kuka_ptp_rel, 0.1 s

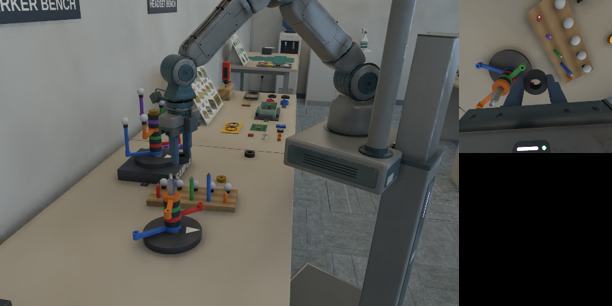R joints -54 43 16 89 -14 50 68, 306 513 184, 0 -1 -100, 12 -99 1, 38. Torso joints 604. Base. Camera -360 1142 563, 58 -72 -37, -77 -63 3

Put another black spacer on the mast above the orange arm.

PTP_REL {A1 -2.64, A2 1.18, A3 -0.43, A4 -3.87, A5 0.49, A6 2.67, A7 3.23}
GRIP(28.0)
